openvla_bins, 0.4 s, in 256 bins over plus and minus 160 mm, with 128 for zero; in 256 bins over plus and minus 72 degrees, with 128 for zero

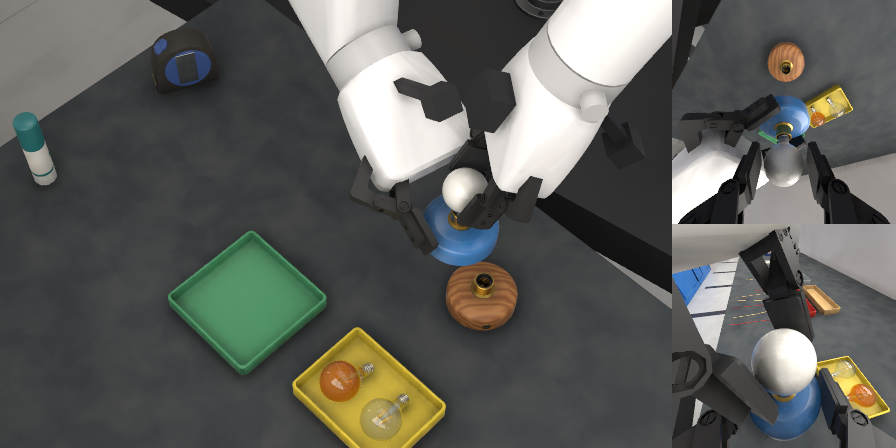R 109 -9 998, 48 87 -13, -86 43 -28, 69. L 123 -35 949, -37 54 76, 6 83 -55, 48. Camera 969, -1 -56 -83

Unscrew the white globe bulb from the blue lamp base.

128 128 128 128 128 128 166 126 133 125 128 168 188 139
